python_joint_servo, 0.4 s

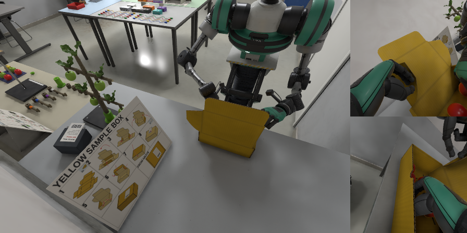R joints 39 31 -46 98 62 -66 -31, 468 -37 796, 0 0 -100, 31 95 1, 0, tips 16 43 122, 23 52 123, 6 54 124, -10 41 61, -21 40 55. L joints 6 11 -6 114 58 -33 -42, 549 90 933, 64 -43 -64, -53 36 -77, 6, tips 15 -37 124, 24 -58 126, 6 -57 125, -10 -40 66, -22 -39 60. Torso joints 252. Base. Camera 1045 14 1497, -57 -33 -75, -44 90 -6
right.servo_j([0.680, 0.543, -0.811, 1.704, 1.088, -1.147, -0.535])
right.gripper.move(0.000)
right.move_thumb(0.016, 0.043, 0.122)
right.move_index(0.023, 0.052, 0.123)
right.move_middle(0.006, 0.054, 0.124)
right.move_ring(-0.010, 0.041, 0.061)
right.move_little(-0.021, 0.040, 0.055)
left.servo_j([0.102, 0.197, -0.101, 1.986, 1.016, -0.584, -0.737])
left.gripper.move(0.006)
left.move_thumb(0.015, -0.037, 0.124)
left.move_index(0.024, -0.058, 0.126)
left.move_middle(0.006, -0.057, 0.125)
left.move_ring(-0.010, -0.040, 0.066)
left.move_little(-0.022, -0.039, 0.060)
torso.move(0.252)
base.move(0.000, 0.000, 0.000)

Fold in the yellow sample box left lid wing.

right.servo_j([0.704, 0.556, -0.802, 1.751, 1.094, -1.197, -0.502])
right.move_thumb(0.016, 0.043, 0.123)
right.move_index(0.023, 0.054, 0.124)
right.move_middle(0.006, 0.053, 0.124)
right.move_ring(-0.010, 0.042, 0.057)
right.move_little(-0.022, 0.042, 0.052)
left.servo_j([0.134, 0.310, -0.101, 1.942, 1.279, -0.620, -0.876])
left.move_thumb(0.015, -0.036, 0.124)
left.move_index(0.024, -0.058, 0.125)
left.move_little(-0.021, -0.039, 0.060)
